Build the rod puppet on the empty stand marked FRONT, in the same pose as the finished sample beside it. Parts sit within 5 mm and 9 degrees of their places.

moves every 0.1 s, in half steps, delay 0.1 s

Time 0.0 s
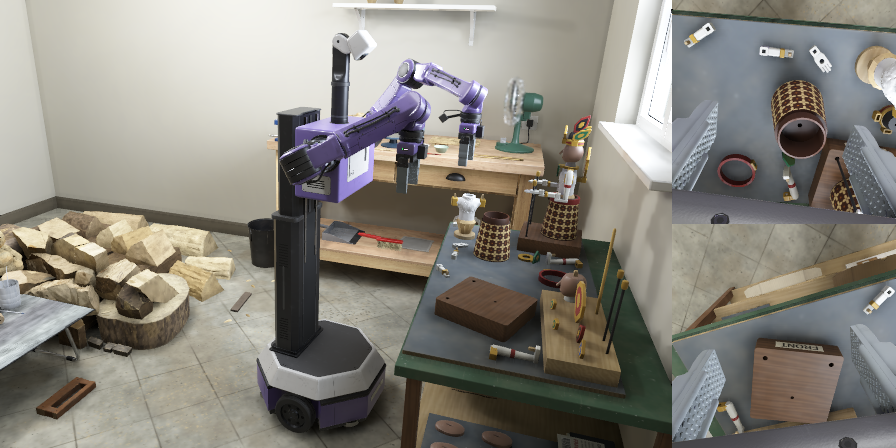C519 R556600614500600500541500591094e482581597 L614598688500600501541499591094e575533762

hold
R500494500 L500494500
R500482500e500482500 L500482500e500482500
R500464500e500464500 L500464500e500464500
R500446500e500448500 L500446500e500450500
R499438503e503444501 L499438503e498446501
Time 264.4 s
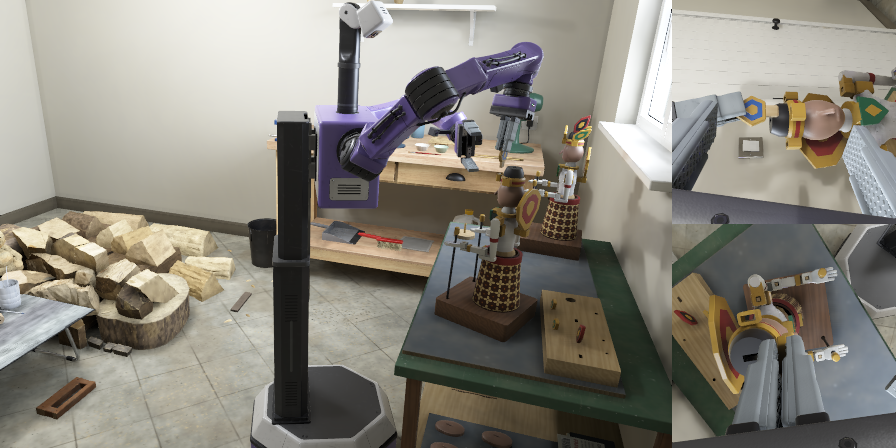C519 R609566582483597480426500567007e554527541 L599573610503516401509598516094e575560746

hold
R498500501
hold
hold
R501510497
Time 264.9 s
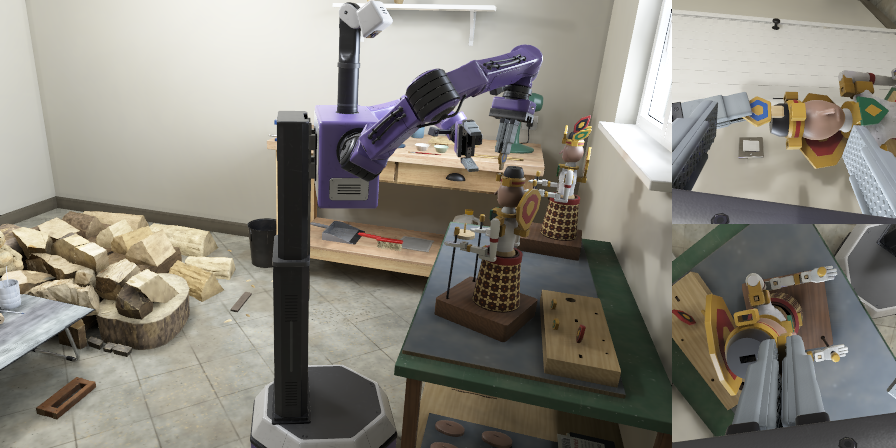C519 R609567582483597481426500567007e555528540 L599573611503516401509598516094e575560746

R501518497
R499522498
R500520500502498499500
R500514500
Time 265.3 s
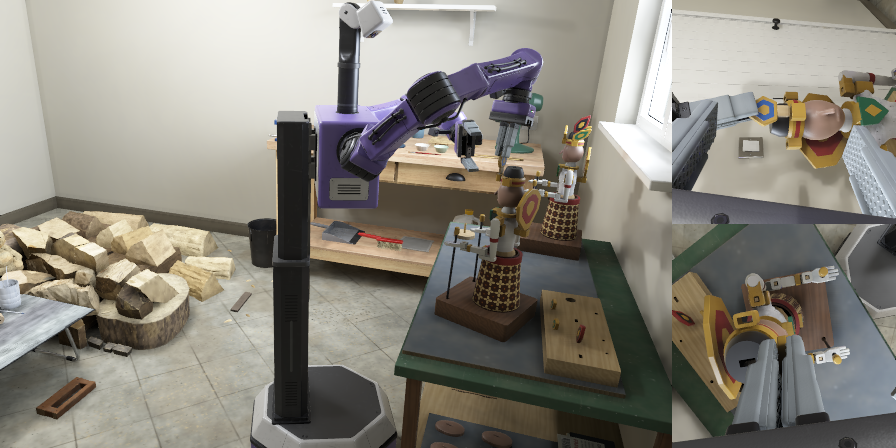C519 R609569582483597481426500567007e555529539 L599573611503516401509598516094e575560746

hold
R500502500500500500500
hold
hold
R500504500
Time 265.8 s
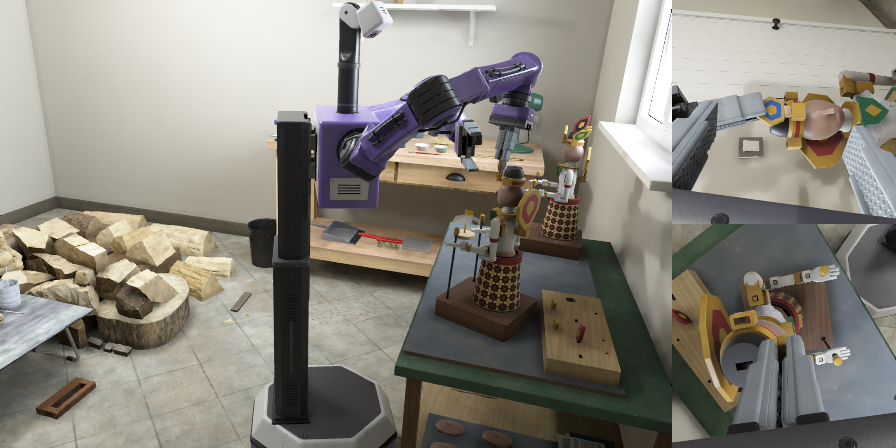C519 R609571582483597481425500566007e555531538 L599573611503516401509598516094e575560746

R500508500
R500512500
R500512500
R500510500
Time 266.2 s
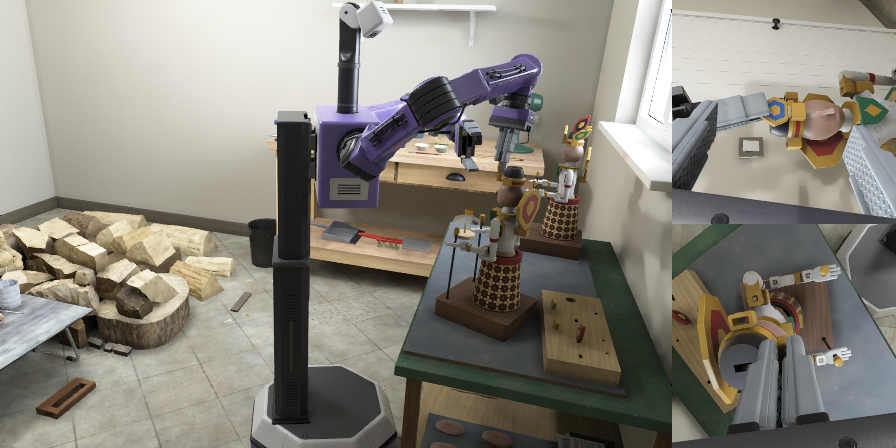C519 R609572582483597481425500566007e556531538 L599573611503516401509598516094e575560746

R500506500500500500510
R500502500500500500508
hold
hold
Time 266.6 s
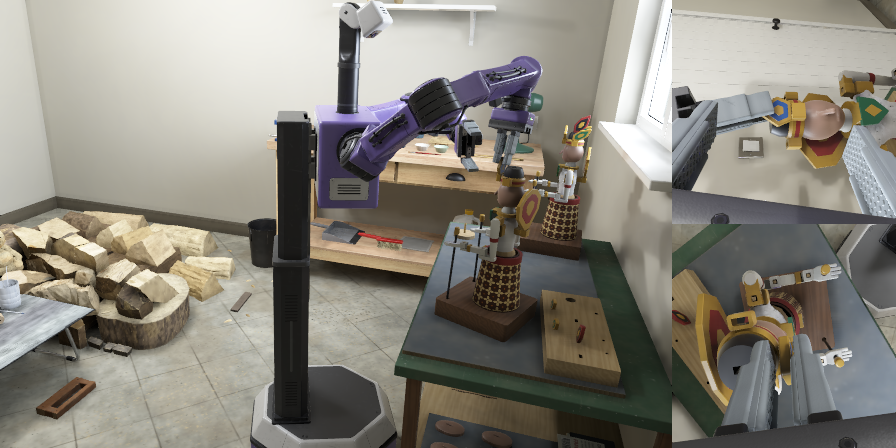C519 R609573582483597481425500566015e556532537 L599573611503516401509598516094e575560746

hold
hold
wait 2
R502476506 L500498530501500493500
R508452510 L501496565506502484500
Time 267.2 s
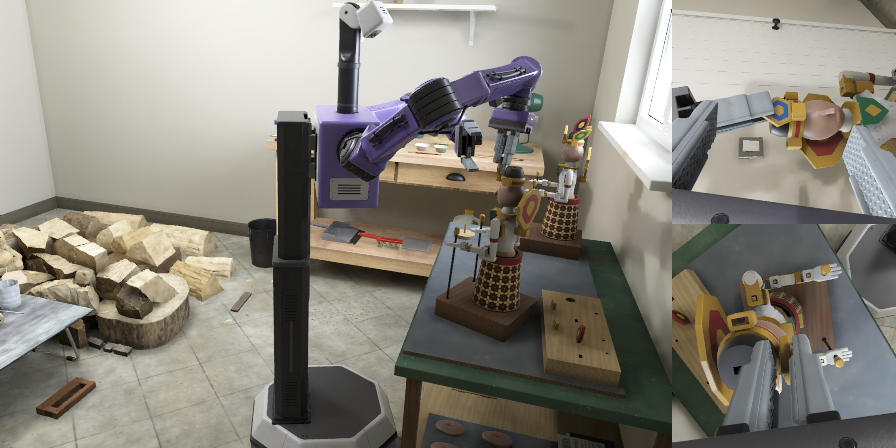C519 R609573582483597481425500566015e556532537 L599573611503516401509598516094e575560746

R515428509501496502500 L500494610511506465500e440512585
R521422504503488501527 L501492643518510449500e421520598
R532438474510470502500 L501494660524516432500e406526602
R545466440514454503500 L502496662528520421500
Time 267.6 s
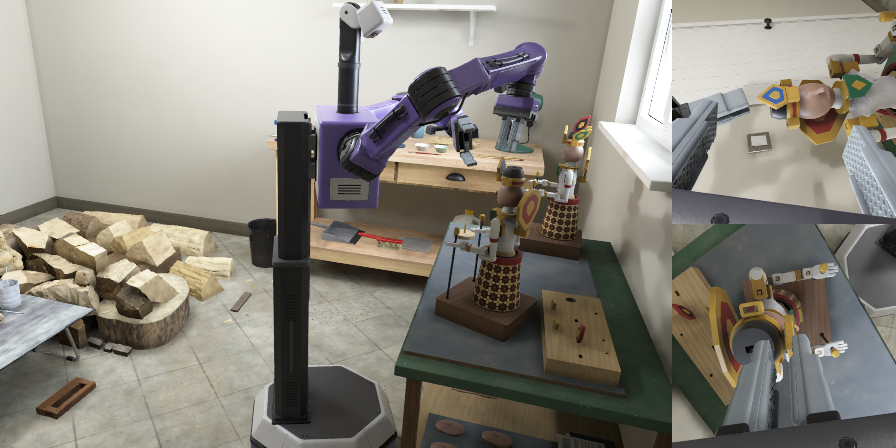C519 R612563583483597482424499564023e555526543 L599572626504521402526594521094e567562758

R551504409519434505500 L503498653531526413500
R552534401524420505500 L502498644533530413500
R546554407526410504500 L503498644533534413500
R539564421525406503500 L503498648534538414500
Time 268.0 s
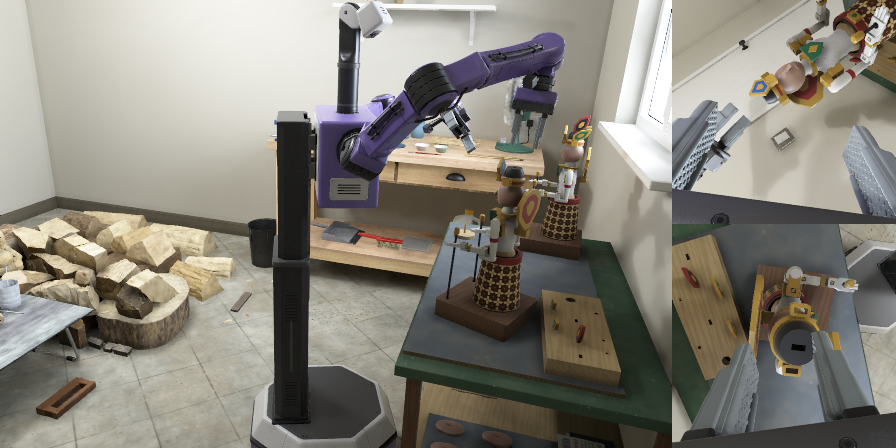C519 R618560573485598486409492540042e554526541 L600571650505533406565571528094e550565773

R532568437523404499500 L502496655533540417500
R529568445523404497500 L501496660532542420500
R525568451522404495500 L502494662529542429500
R524570453519406494500 L502494657527538439500
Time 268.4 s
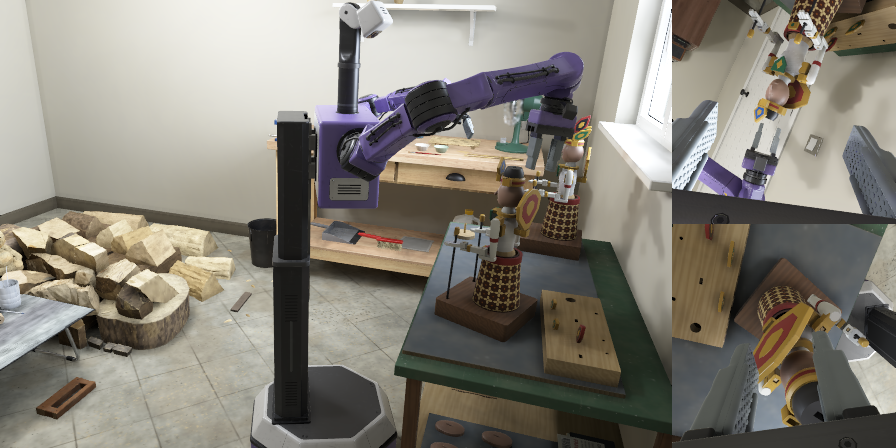C519 R626572558490599495403489476042e553534534 L601571680506549413597518516094e535567779

R521572457518406492500 L501494634519528457500
R521572461518406490500 L500494604513520473500
R520570464519406488500 L500496563
R518572466518406486500
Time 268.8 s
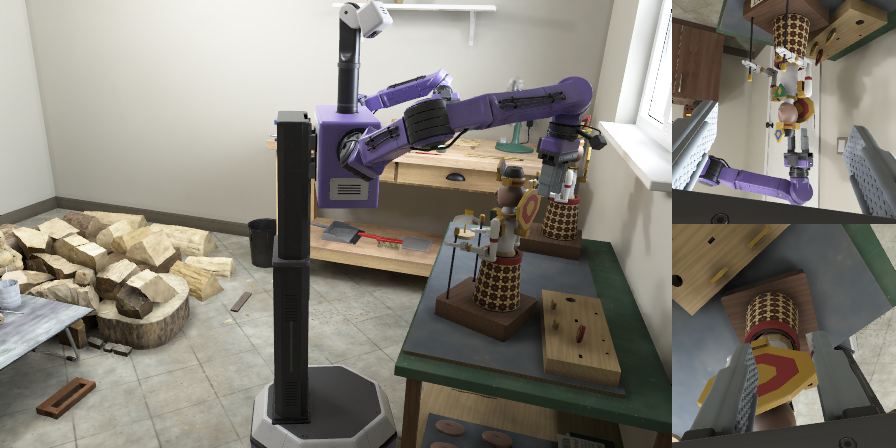C519 R629583551494600502426497432042e552542529 L601570702506557418599489500094e526568781

R518574466517406484500
R519576468514404481500
R518576471513406479500 L500500500
R517578473512406478500
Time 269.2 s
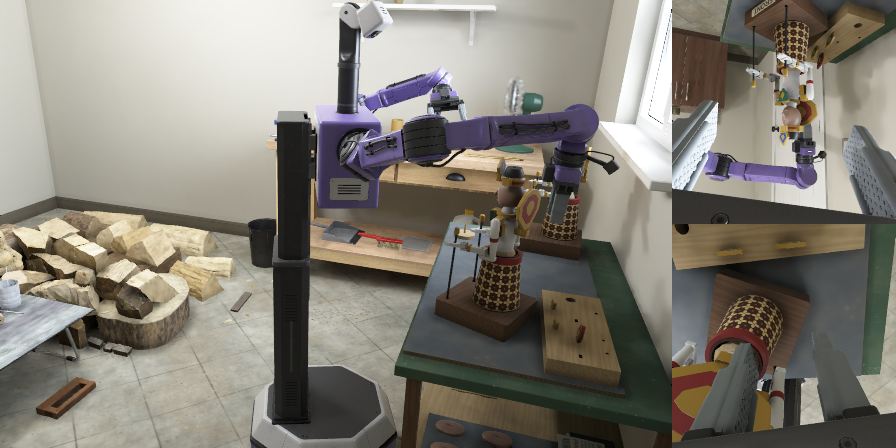C519 R633598544499599512482511402042e551549525 L601569707505559419599486496094e526568782

R515582474512406476500
R515586474511406474500
R515592474508408473500
R517600473507408471500
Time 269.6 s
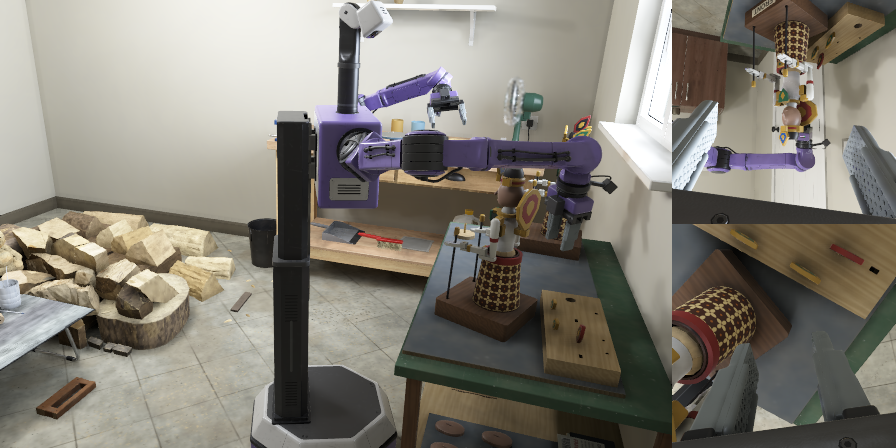C519 R636610541503598519533517407042e550556522 L601569707505559419599486496094e526568782

R518614475506408467500
R519624477506412467500
R517630484505426470500
R516624491503444477500
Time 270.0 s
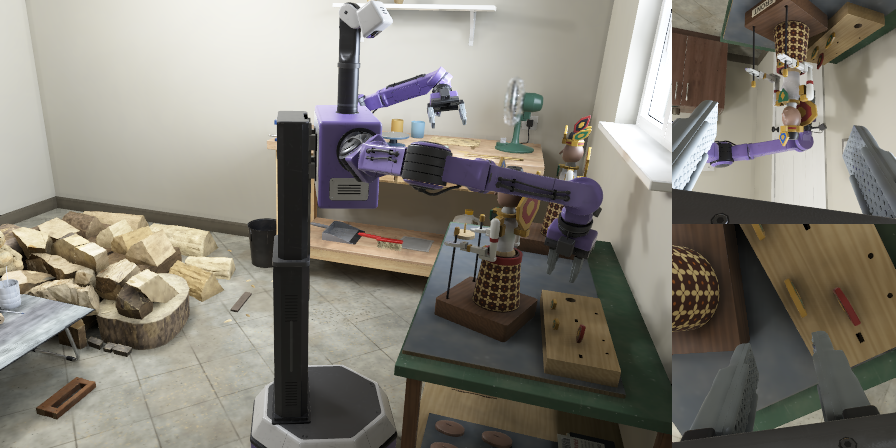C519 R639631536508596527583509445042e552562522 L601569707505559419599486496094e526568782

R512600504502466484500
R509572511
R505540511
hold
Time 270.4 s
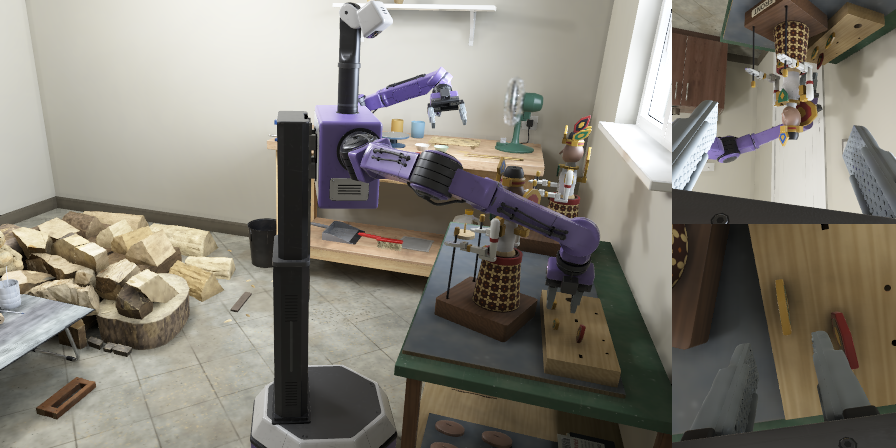C519 R641648535510594531595500468042e557567524 L601569707505559419599486496094e526568782

hold
hold
R505526511500500500482
R510550520
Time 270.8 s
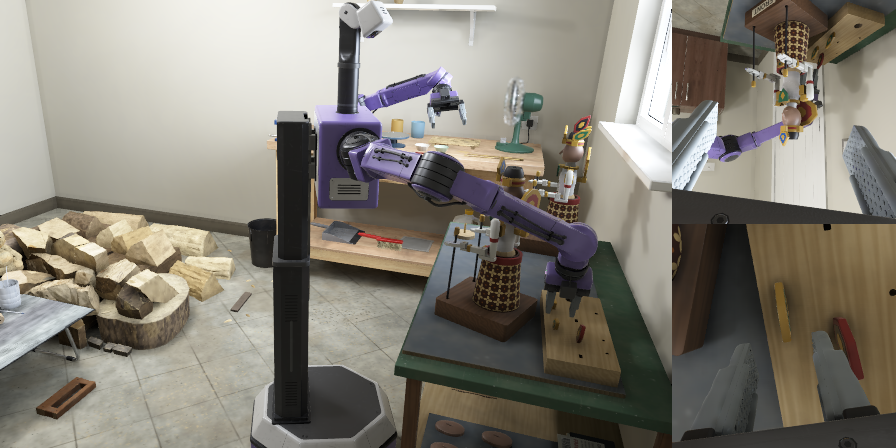C519 R642652536511594532595499469042e558567524 L601569707505559419599486496094e526568782

R510566524
R509562522
R505550517
R503536512500500500500
